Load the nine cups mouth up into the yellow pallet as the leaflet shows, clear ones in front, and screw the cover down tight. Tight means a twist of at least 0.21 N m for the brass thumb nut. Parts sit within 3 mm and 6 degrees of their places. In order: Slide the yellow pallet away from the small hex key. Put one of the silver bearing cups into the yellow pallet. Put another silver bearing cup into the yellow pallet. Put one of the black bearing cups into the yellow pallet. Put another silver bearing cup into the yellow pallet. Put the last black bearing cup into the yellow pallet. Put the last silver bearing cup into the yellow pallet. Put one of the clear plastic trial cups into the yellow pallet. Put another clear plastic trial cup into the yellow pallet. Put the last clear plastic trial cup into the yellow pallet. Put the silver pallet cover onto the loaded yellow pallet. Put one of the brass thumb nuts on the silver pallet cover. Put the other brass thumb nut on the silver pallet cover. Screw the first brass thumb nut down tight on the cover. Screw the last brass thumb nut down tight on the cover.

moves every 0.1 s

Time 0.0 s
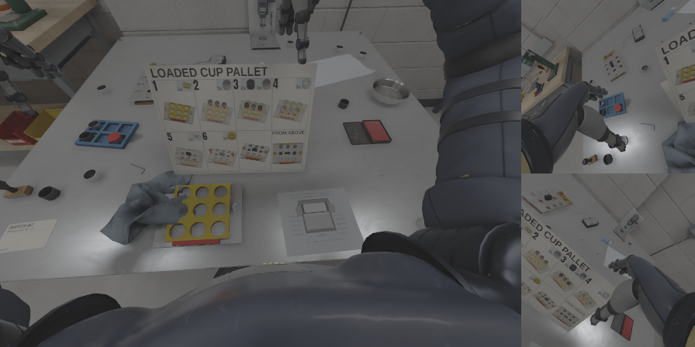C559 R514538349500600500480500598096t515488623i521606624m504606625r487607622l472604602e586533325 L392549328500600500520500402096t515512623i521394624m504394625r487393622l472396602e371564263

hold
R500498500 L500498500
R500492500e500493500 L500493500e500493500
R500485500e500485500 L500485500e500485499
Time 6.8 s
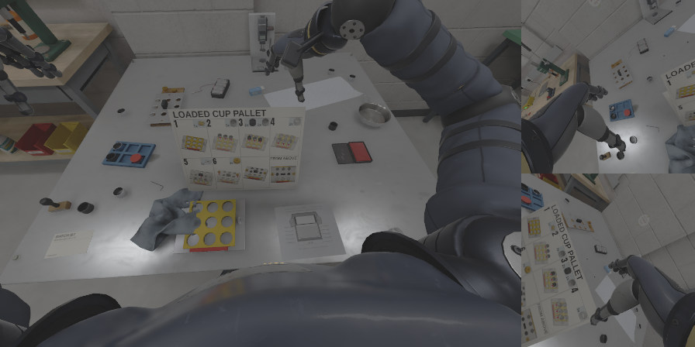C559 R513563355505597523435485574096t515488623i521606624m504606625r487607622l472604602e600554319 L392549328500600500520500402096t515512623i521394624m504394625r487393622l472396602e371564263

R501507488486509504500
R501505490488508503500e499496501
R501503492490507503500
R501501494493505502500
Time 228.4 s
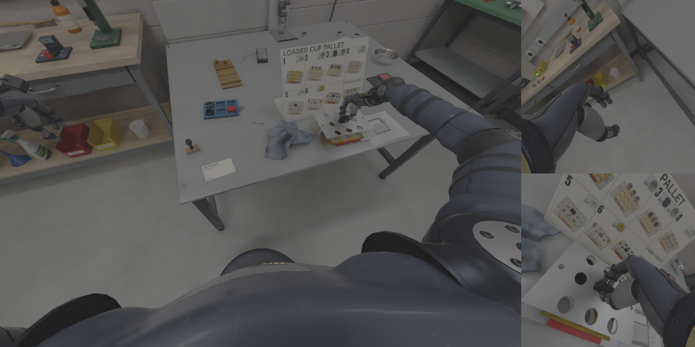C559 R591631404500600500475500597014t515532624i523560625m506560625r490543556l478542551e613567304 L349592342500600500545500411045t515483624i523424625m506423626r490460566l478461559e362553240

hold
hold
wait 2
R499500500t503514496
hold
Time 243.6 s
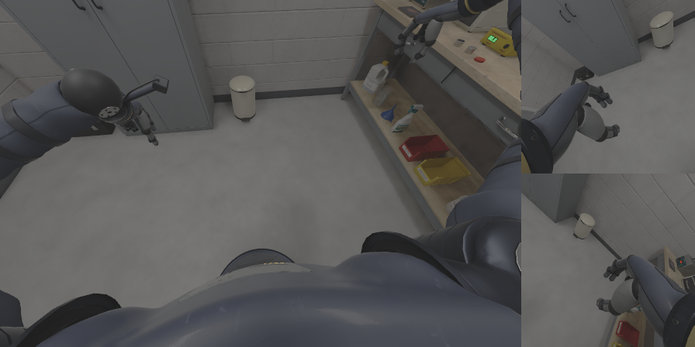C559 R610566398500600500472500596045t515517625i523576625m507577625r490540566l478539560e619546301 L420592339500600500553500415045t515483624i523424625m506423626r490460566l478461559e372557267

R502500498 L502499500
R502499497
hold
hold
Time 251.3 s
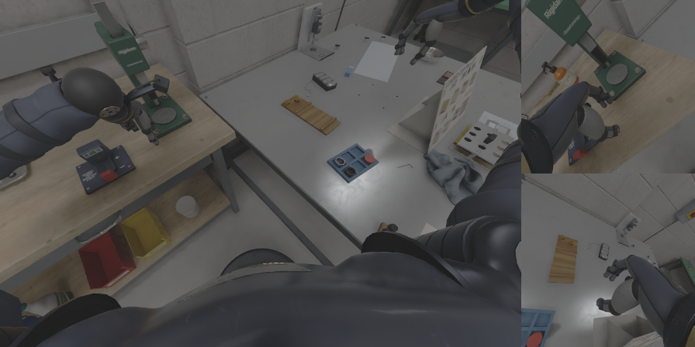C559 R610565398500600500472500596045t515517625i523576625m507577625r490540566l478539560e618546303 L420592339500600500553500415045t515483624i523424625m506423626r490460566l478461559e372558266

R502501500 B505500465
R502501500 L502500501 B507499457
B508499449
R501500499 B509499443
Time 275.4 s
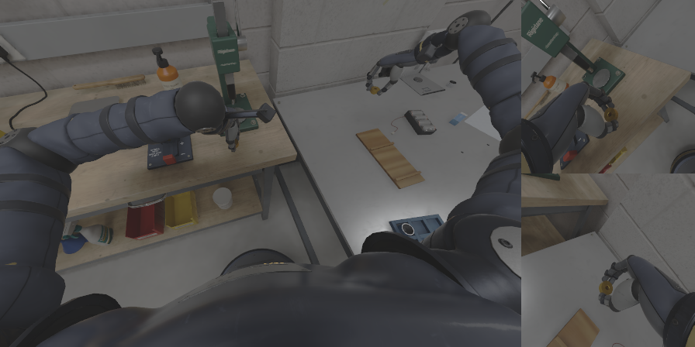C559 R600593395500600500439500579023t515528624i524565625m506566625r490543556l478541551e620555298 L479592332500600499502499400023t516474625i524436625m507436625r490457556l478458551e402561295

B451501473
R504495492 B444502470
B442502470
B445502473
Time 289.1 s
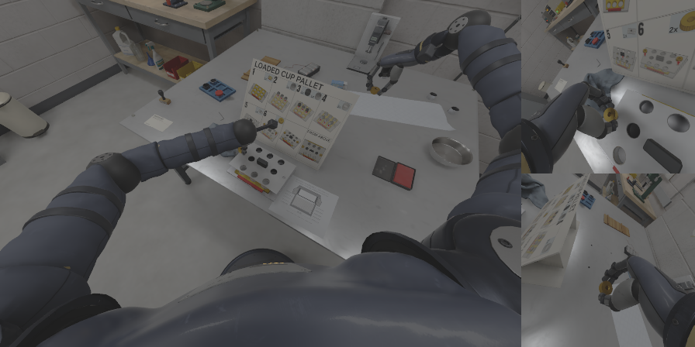C559 R600592395500600500439500580023t515528625i524564625m507566626r490542556l478541551e619555300 L479635362500600500543500410022t515473624i524436625m506436625r490457556l478458551e419581299

L500503500
L499503500
L500503500
L499504500
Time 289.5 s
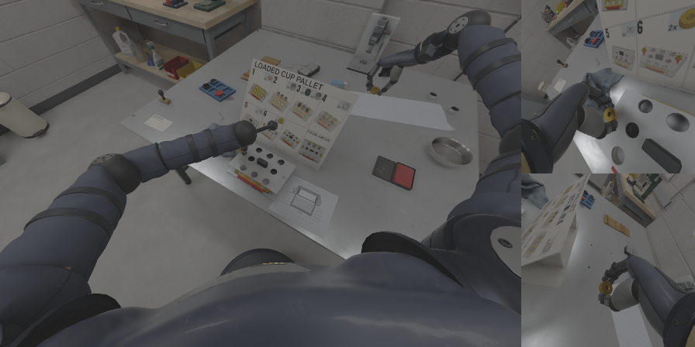C559 R600592395500600500439500580023t515528625i524564625m507566626r490542556l478541551e619555300 L479636362500600501543500410022t515473624i524436625m506436625r490457556l478458551e419582299

L499504500499504500500
L499501500500512500500
L499500500500529500500e475490495
L499501500500546500500
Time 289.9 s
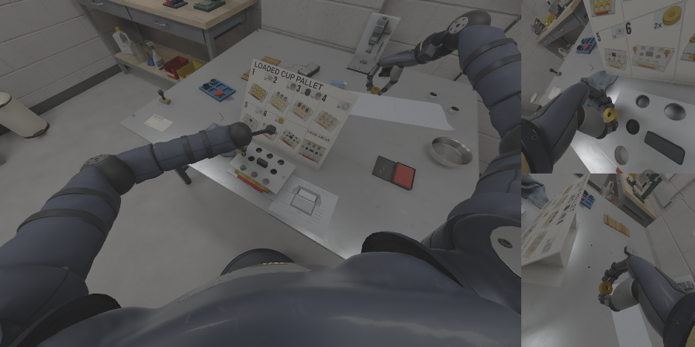C559 R600592395500600500439500580023t515528625i524564625m507566626r490542556l478541551e619555300 L479637362500600500531500405022t515474624i523437625m506437625r490457556l478458551e414580298

L499501500500554500500e464481491
L499501500500554500500e472474496
L499501500500548500500
L498501500500540499500
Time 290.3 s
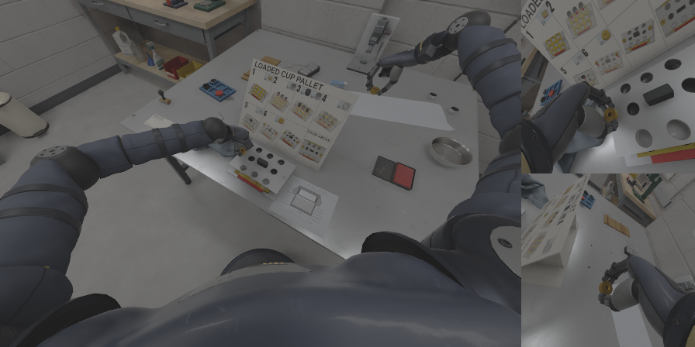C559 R600592395500600500439500580023t515528625i524564625m507566626r490542556l478541551e619555300 L480637362499600499450499413022t516474624i524436625m506437625r490457556l478458551e403571296

L498501500500535499500
L498500501501533499500
L498500501501526499500
L499500501500514500500
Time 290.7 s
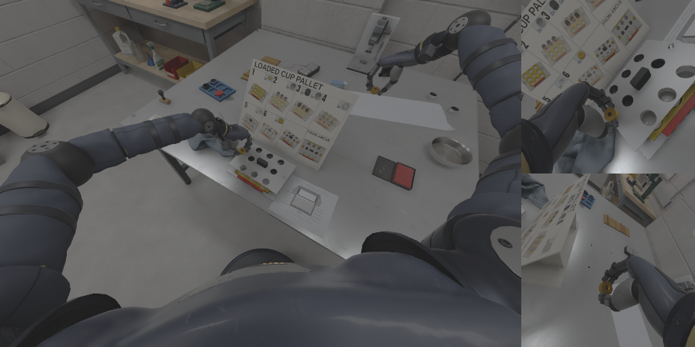C559 R600592395500600500439500580023t515528625i524564625m507566626r490542556l478541551e619555300 L479637362500600500417500445022t517473624i524436625m506437625r490457556l478458551e403569296

Rt500512497i499495499 Lt497485496i499507498m500508497
hold
hold
L499500500500493500500t498492498i499504499m500505498e498494501
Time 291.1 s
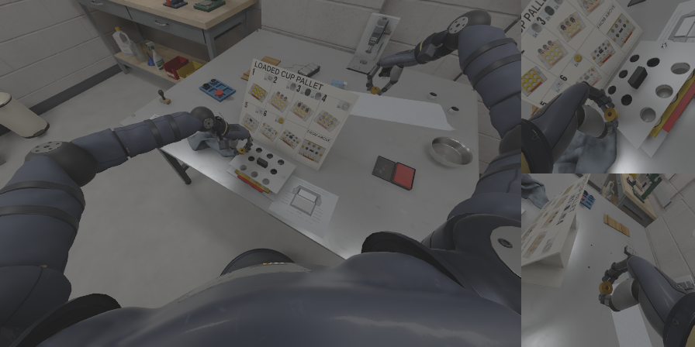C559 R600592395500600500439500580023t515528624i524565625m507567626r490542556l478541551e619555300 L480637362500600500414500448022t516473624i524436625m506436625r490457556l478458551e403569297

L499499499500485500500t500499500i500501500m500501500
L499499499500477500500t501502500i500498500m500499500e495501497
L499500500500471500500t502503500i500497500m500498500e497516493
L500500500500465500500t501504500i500496500m500497499
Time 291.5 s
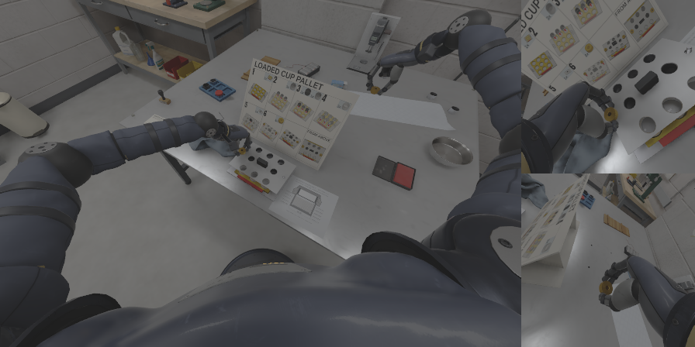C559 R600592395500600500440500580023t515528624i524565625m507567626r490542556l478541551e619555300 L479637361500600500434500425027t516475624i524434626m506434626r490457556l478458551e402570295

L500499500500461500500i500496500
L501499500500456500500m500498500
L501499500500450500500t499500500i500498500m500497500r500502504l501502503
L501500500500446500500r500501503l500501503e535516510
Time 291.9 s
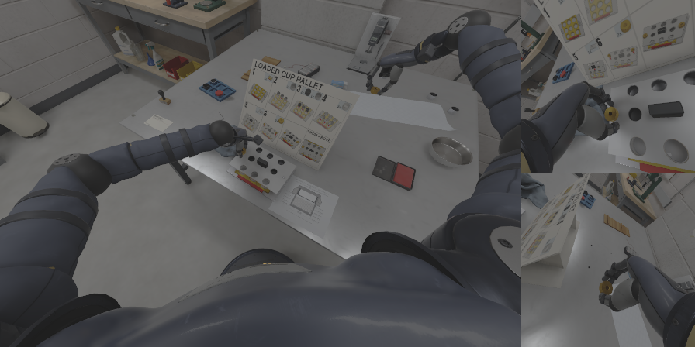C559 R600592395500600500439500580023t515528624i524565625m507567626r490542556l478541551e619555300 L479637361501600499483499401033t517478625i524430626m506431625r490457556l478458551e408578296

L501500500500444501500r500502507l500501504
L501500500500443501500t499494500i500506500m501504501r500501507l500502506
L502500499500443501500e555510510
L501500499499447501500t500499500m500505500
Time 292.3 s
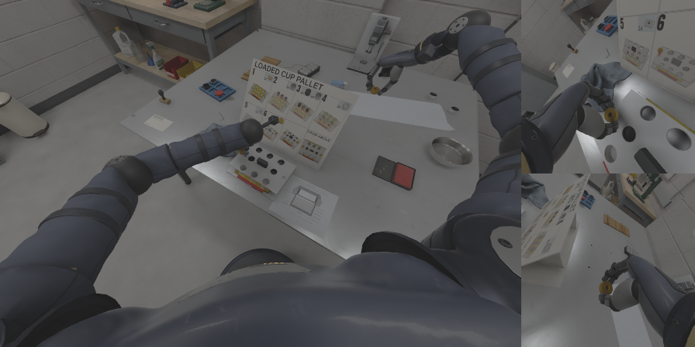C559 R600592395500600500439500580023t515528624i524565625m507567626r490542556l478541551e619555300 L479637362501600501569499428028t515475625i524434626m506432626r490460565l478461558e427584300

L501500499499457501500t501496499i499501499m500500499l501500501e543492510
Rt502511497m500494498 L500500499499471501500t501492498i499502499m500501498r500500498l501499498
L500499499500490501500t501488497i499504498m500503498r500500497e509491504
L500499499500510500500t502484496i499506498m500506498l501500497
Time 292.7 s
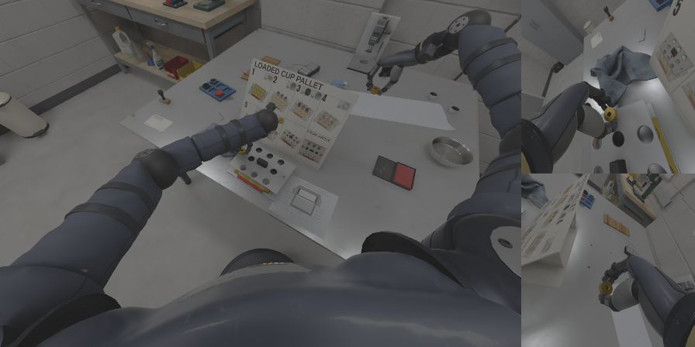C559 R600592395500600500440500580023t515528624i524565625m507567626r490542556l478541551e619555300 L479637361500600500593500463024t515473624i523435625m506433624r490460564l479460558e439581303

L499499500500531500500i499507498r500500497l501500498
L499499500500545500500t501485496i499508498m499507498r500500497l501500498
L499499500500550500500l500500498e452489495
L499499500500551500500r500499497l500500498
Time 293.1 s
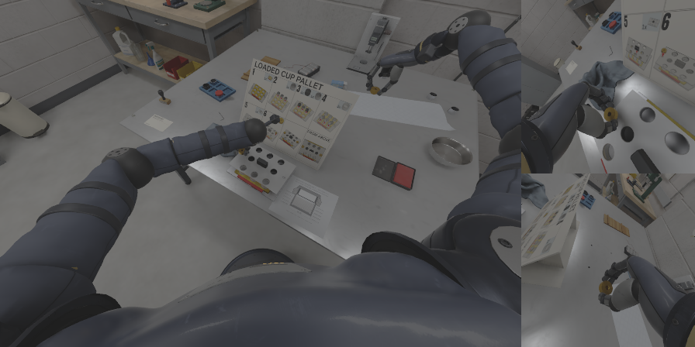C559 R600592395500600500439500580023t516528624i524565625m507567626r490542556l478541551e619555300 L480637361500600500566500425023t516473624i523435625m506434624r490460561l479460555e424579302

L499499500500551500500t500484495l500500498
L499499500500551500500e459484490
L499499500500551499500t499484495r500499497l500499498
L499499500500550499500
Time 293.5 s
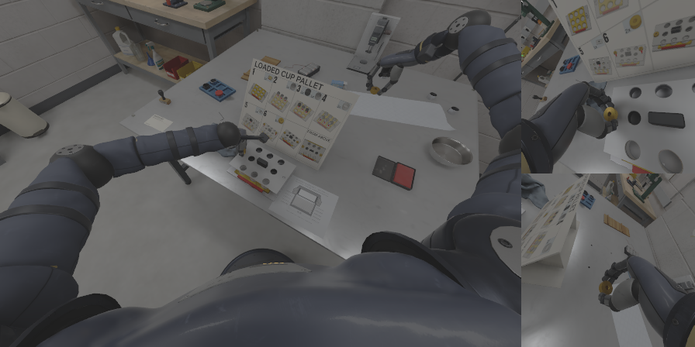C559 R600592395500600500439500580023t516528624i524565625m507567626r490542556l478541551e619555300 L480637361500600499488499401023t516472624i523435625m505435624r490459558l479460553e407573298

L499499500500546499500e481481496
L499499500500541499500
L499499500500536499500t499485496r500499499l500499499
L499499501501532499500t499488497i499507498m500506498
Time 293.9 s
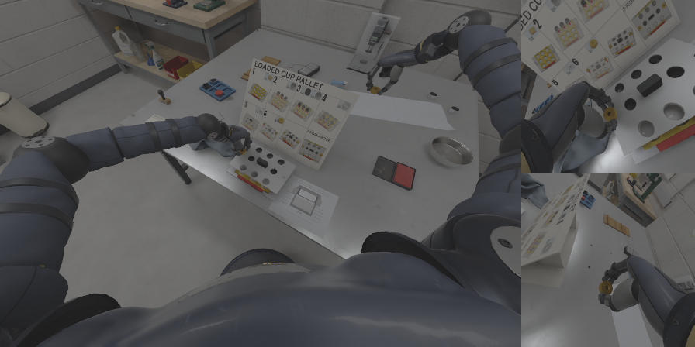C559 R600592395500600500439500580023t516528624i524565625m507567626r490542556l478541551e619555300 L480637361500600499437499422023t515472624i523435625m505434625r490458556l478459551e402566297

L500499501501516499500t500495499i500503499m500503499
L500499501500497500500t501500500i500499500m500499500r500501501l500501501
L500500500500480500500t500501500i500498500m500498500e499505498
L500500500500470500500t500503500i500497500m500497500
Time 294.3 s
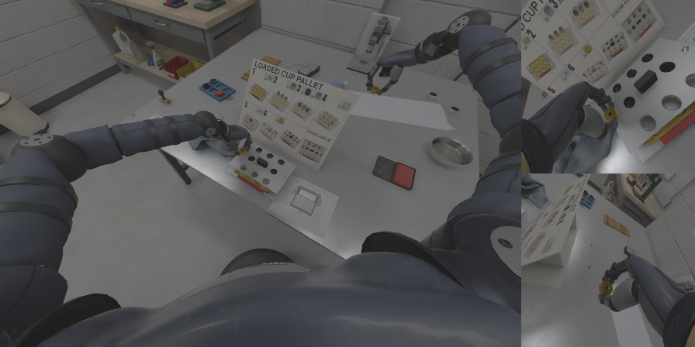C559 R600592395500600500440500580023t516528624i524565625m507567626r490542556l478541551e619555300 L479637361500600500432500427026t515474624i524433625m505433625r490458557l478459551e402566297

L500500500500462500500e505523496
L500499501500454500500
L501500500500449500500i500499500m500499500r500500501l501500501
L501499500501447500500t500501500i500498500r500502503l501502503
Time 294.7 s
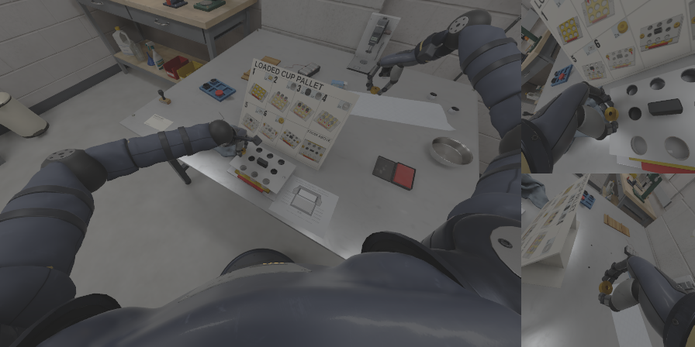C559 R600592395500600500439500580023t516528624i524565625m507567626r490542556l478541551e619555300 L479637361500600499489499401030t515476624i524431625m505431625r490459557l478460552e407576296

L501500500500447500500m501499500r500501506l501501505e540515511
L500500500500447500500t500499500
L500500500499448501500t500495500i500503500m501504500r500500506l500500505
L501501499499448501500t500500501e553509508
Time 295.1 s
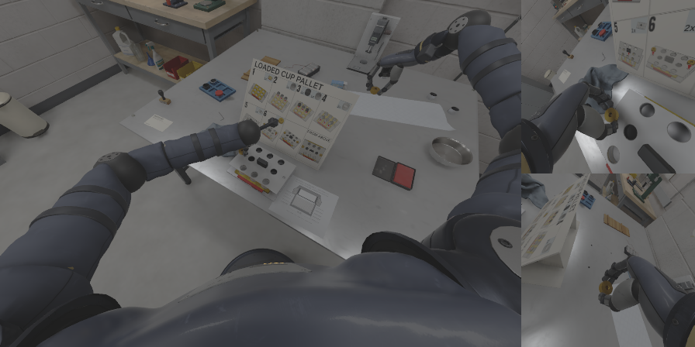C559 R600592395500600500439500580023t516528624i524565625m507567626r490542556l478541551e619555300 L479637362501600500562499421031t515476624i524430625m506431625r490460564l479461557e424582300

L501501499499453501500t501500500i500504500e547499508
L501501499499463501500t501498499i500499500m500499500e537491508
L500500499499480501500t501491499i500501500m499502500r500500499l501500499e519487507
L500499499500498501500t501485497i499504499m499505498r500500497l501500497
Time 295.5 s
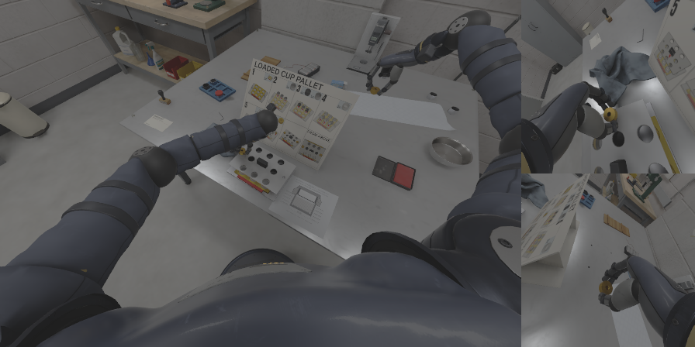C559 R600592395500600500440500580023t516528624i524565625m507567626r490542556l478541551e619555300 L479637361500600500593500463027t515474624i524432625m506433625r490460566l479461559e439580303

L499499500500518500500t501482495i499507498m499508497e482492502
L499500500500537500500t501484495m500508497r500500497l501500497
L498499500500548500500t500484495i499507498m500509497r500500497l501500497
L498499500500551500500i499506499r500500497
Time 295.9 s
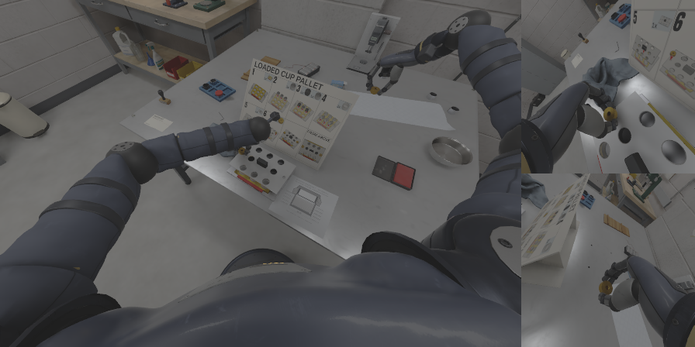C559 R600592395500600500439500580023t516528624i524565625m507567626r490542556l478541551e619555300 L480637361500600500568500426023t516472624i523434624m506434625r490460562l480461555e427577303

L499499500500552500500m500508498r500500497l500500498
L499499500500552500500t499483495r500500497l500500498
L499499500500551500500e461485489
L499499500500551499500
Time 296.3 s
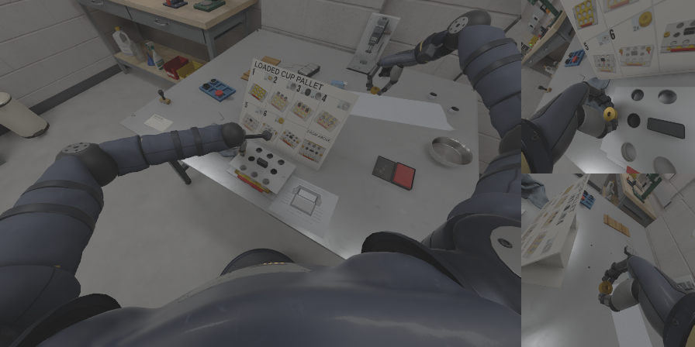C559 R600592395500600500439500580023t516528624i524565625m507567626r490542556l478541551e619555300 L480637361499600500499500400023t516472624i523435625m506434625r491461559l479461553e409572299

L499500500500549499500t498485496i500505499m500507498r499499499l500499499
L499500500500544499500t498486496
L499499500500539499500t498487497i500504499m500506498r500499499e493481501
L499499501500534499500t498488497r500499499l500499499
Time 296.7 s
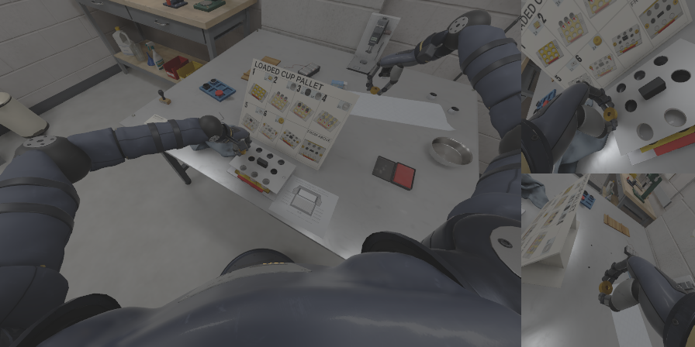C559 R600592395500600500439500580023t516528624i524565625m507567626r490542556l478541551e619555300 L480637361500600499439499421023t516472624i524434625m506434626r490460558l479460552e403565297

L499499501501529499500t499489497i499503499
L500499501501517499500t498490497m500505498r500499499l500499499
Lt498491498r500499499
Li500502500r500498499l500499500
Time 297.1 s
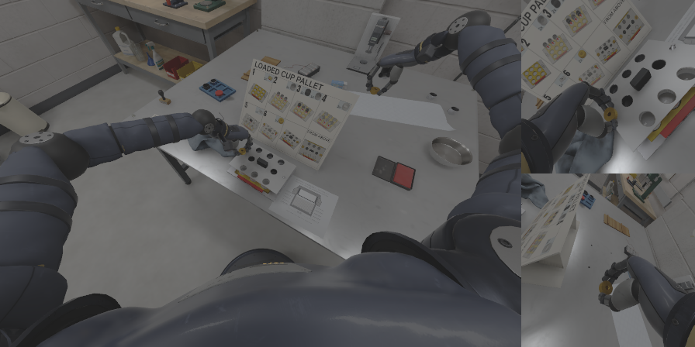C559 R600592395500600500439500580023t516528624i524565625m507567626r490542556l478541551e619555300 L480637361500600500420500440023t516472624i523434625m506434625r490459556l478459551e403564298

Lt498489497i500503499
L500499501500499500500t499492498i500502500m500504499
Rt500511497m499493497 L499500501500493500500t500498500i500501500m500501500r500501500
L500500501500485500500t500501500i500499500m500499500l500501500
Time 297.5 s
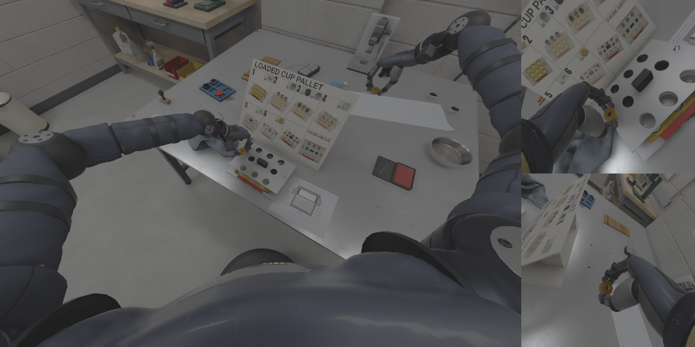C559 R600592395500600500439500580023t515528624i523565625m507566625r490542556l478541551e619555300 L480637361500600500425500434025t516473625i524434625m506433626r490458556l478458551e403564298

L500500500500476500500t500502500i500497500m500498500e497509496
L500500499500469500500t500503500i499496500m500496500e499522494
L500500500500460500500e506529495
L500499501500453500500t500502500i500499500r500500503l501501502
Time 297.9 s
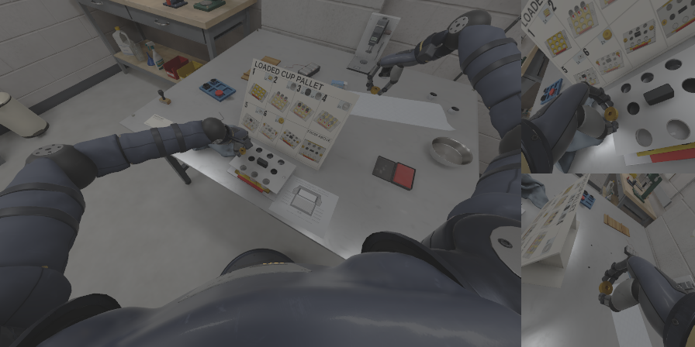C559 R600592395500600500439500580023t515528624i523565625m506566625r490542556l478541551e619555300 L479637361501600499466500406031t515476625i523430625m506430626r490458556l478459551e403571296

L501500500500448500500r500501504l501502505
L501500500500445501500i500499500r500501507l500500504
L501500500500444501500i500499500l500501503e545515512
L501500499500444501500t500497500i500501500m500503500r500500505l500500505e549507514
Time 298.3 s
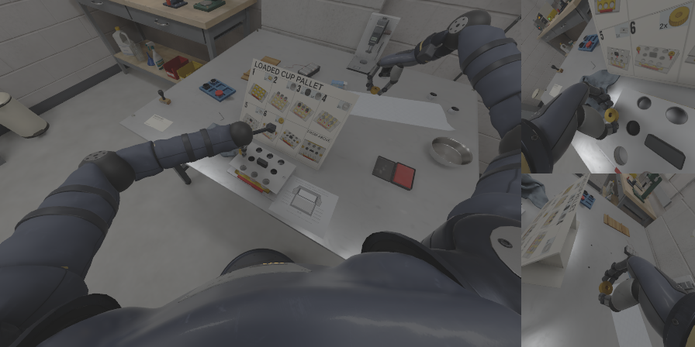C559 R600592395500600500439500580023t515528624i523565625m506566625r490542556l478541551e619555300 L479637362501600500544500410033t515477625i523429625m506429626r490460563l478461556e416580299

L501501499500444501500t500495500i500504500m500506500l501501504
L501501499499445501500t500499500e555504509
L501501498498453501500t500497499i500499500m500501499e547494508
L500500498499464501500t501492498i500501499m500502498l500500499e535486508
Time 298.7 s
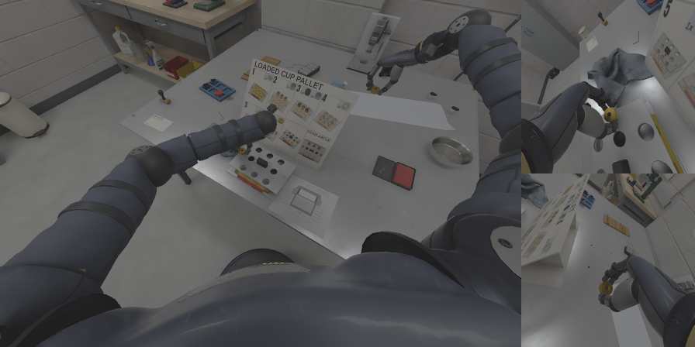C559 R600592395500600500440500580023t515528624i523565625m506566625r490542556l478541551e619555300 L479637361500600500593500463028t515475624i523432625m506433625r491459566l479461559e437580303

L500500498500481500500t501486497i500504499m500505498r499500497l500500498
L500499499500499500500t502483495i499507498m500508497l501500497
L499499500499520500500t502485496r500500497e481495501
L499499501500538500500t502485496i499506499m499510497r500500497l501499497
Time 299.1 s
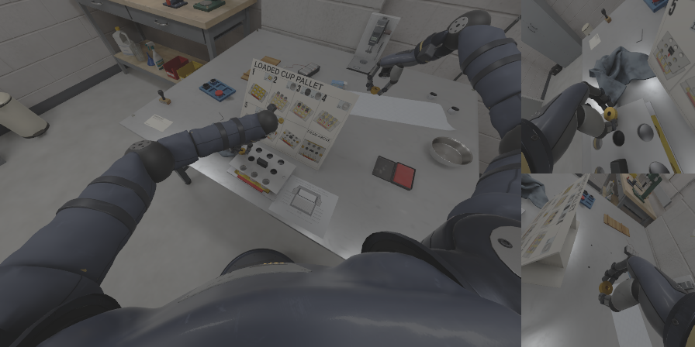C559 R600592395500600500439500580023t515528624i523565625m506566625r490542556l478541551e619555300 L480637361500600500589500454023t516472624i523434624m507434625r490460562l479461556e438577305

L499499500500548500500t501485496
L499499500500551500500r500500497l500500498
L499499500500551500500t500484496m500508497r500499497l500500498
L500499500500550500500t499485496m500507497l500500498
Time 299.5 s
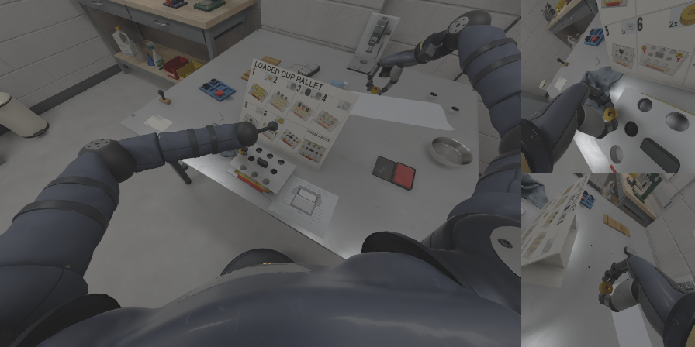C559 R600592395500600500439500580023t515528624i523565625m506566625r490542556l478541551e619555300 L480637361500600500536500407023t516472624i523435625m506435625r490459559l479460553e419574302

L500499500500551500500t499487497i500504499m500506498r500499497l500499498e460486489
L499499500500551499500t498488497i500503499
L499499500500549499500t499489497m500505498r500499498l500499499e472482492
L500500500500546499500t498490497l500499499
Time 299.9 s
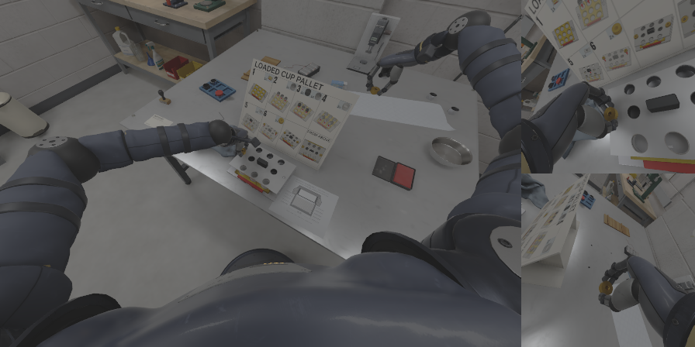C559 R600592395500600500439500580023t515528624i523565625m506566625r490542556l478541551e619555300 L480637361499600499465499406023t516472624i524434625m506434625r490458556l478459552e406568298

L500500500500541499500i500503499r499499499
L500499500500536499500t498490497
L499499501501525499500t500493499i500502500m500504499e499488502
L500499501501506499500t500499500i500501500m500501500r501500500
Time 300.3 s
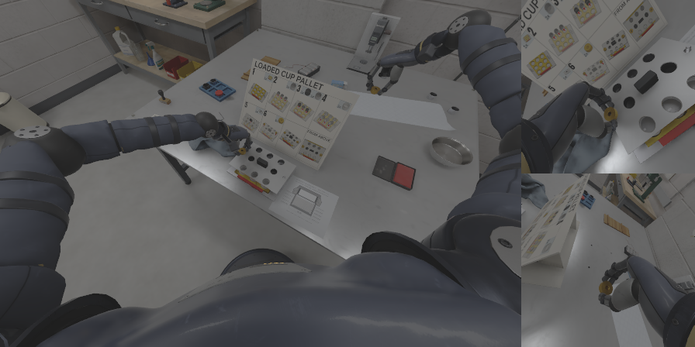C559 R600592395500600500439500580023t515528624i523565625m506566625r490542556l478541551e619555300 L479637361500600500429500430024t515473624i524434625m506434625r490458556l478459551e403561298

L500499500500487499500t500501500i500499500m500499500e498504498
L500500499499473500500t500502500i500497500m500497500e499518495
L500500500500463500500t500503500i500496500m500497500
L500500500501456500500
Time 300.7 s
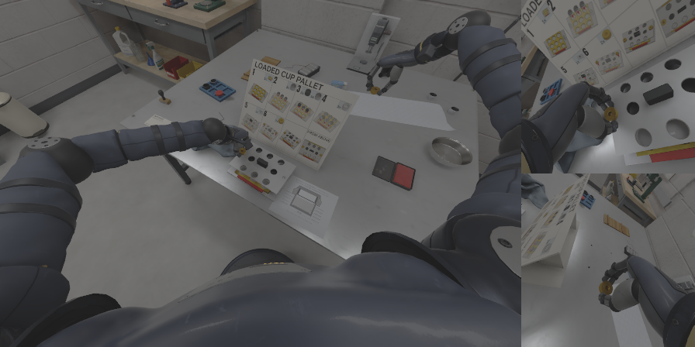C559 R600592395500600500439500580023t515528624i523565625m506566625r490542556l478541551e619555300 L479638361500600499458499409029t515475624i524431625m506432625r491458556l478459551e403567297

L501500500501451500500t500502500m500498500r500501501l500501501
L501500500500449500500r499501504l500501504e532516510
L501500501500448501500l500501503
L501499500500448501500r500501507l501501506
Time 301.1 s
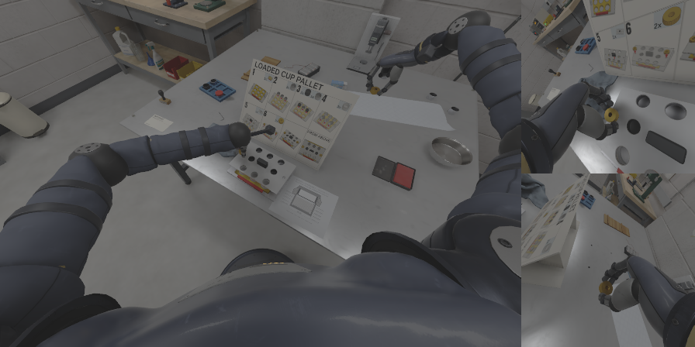C559 R600592395500600500439500580023t515528624i523565625m506566625r490542556l478541551e619555300 L479637362501600500539500408032t515477624i524430625m506430625r490459560l478460554e415575300

Rt499511497m500495498 L501500499499449501500t500495500i500503501m501505500r500501507l501501506e548512510
L500500499499449501500
L500500499499451501500t500499500i500504500m500504500e549506506
L501501498499459501500t501496499i499500499m500500499e541497505
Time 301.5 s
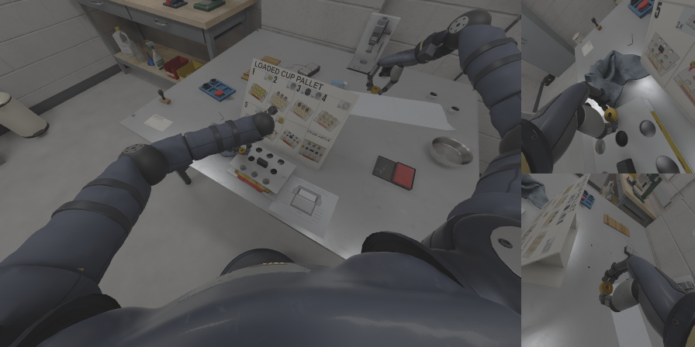C559 R600592395500600500440500580023t514528624i523564625m506567625r490542556l478541551e619555300 L479637361501600500590499457027t514475625i524434625m506434625r490460566l479461560e434579304

L501500499500471501500t502490497i499502498m500502498r500500498l500500498
L500499500500489501500t502484496i499505498m500506497r500500497
L499500500500508500500t501488497i500505499r500500497l501500497
L499499500500528500500t501489497r500500497e472493501
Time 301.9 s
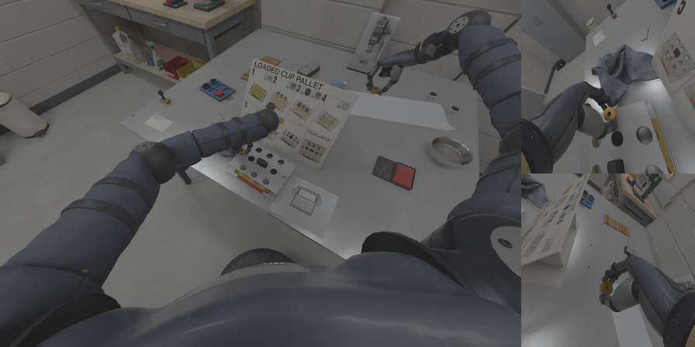C559 R600592395500600500440500580023t514528624i523564625m506567625r490542556l478541551e619555300 L479637361500600500593500462024t515472624i523434624m507434625r490460563l479461557e440578304

Rt502511498m500494498 L499499500500543500500t501488497i499505499m499507498r500500497l501499497
L499500500500549500500t501485497i499506499m499508498r500500497
L499499500500550500500t501485496r500500497l500500498
L499499500500551500500r500499497l500500498
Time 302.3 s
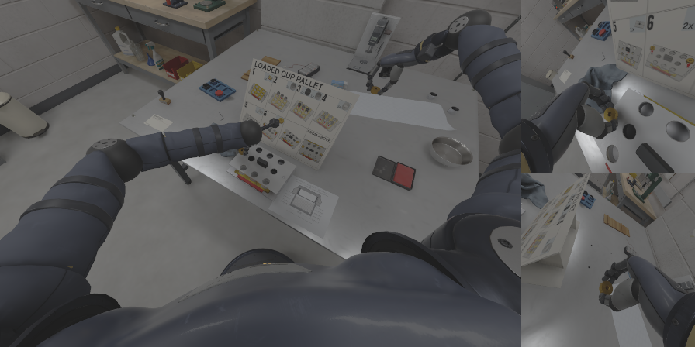C559 R600592395500600500439500580023t514528625i523565625m507567625r490542556l478541551e619555300 L480637361500600500554500416023t516473624i523435625m506435625r490460560l479460555e422574303

L499500500500551500500t500485496l500500498
L499500500500551500500e462486489
L499500500500550499500t499486496i500504499m500505498r500499498l500499498
L499500500500548499500e475481493
